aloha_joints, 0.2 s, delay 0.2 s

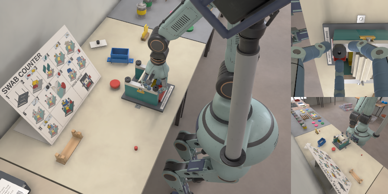R joints -5 -6 142 -1 33 37, 251 26 124, 1 1 -100, 86 -50 0, 37, tips 0 -26 146, 23 13 147, -23 13 146. Torso joints 208. Base. Camera 1 784 1013, 23 -60 -77, -92 -39 2
[-0.095, -0.109, 2.485, -0.022, 0.581, 0.639, 0.26, 0.000, -0.026, 0.146, 0.023, 0.013, 0.147, -0.023, 0.013, 0.146, 0.208, 0.000, 0.000, 0.000]

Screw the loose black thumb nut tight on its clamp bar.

[-0.095, -0.112, 2.488, -0.022, 0.577, -0.326, 0.26, 0.000, -0.026, 0.146, 0.023, 0.013, 0.146, -0.023, 0.014, 0.146, 0.208, 0.000, 0.000, 0.000]
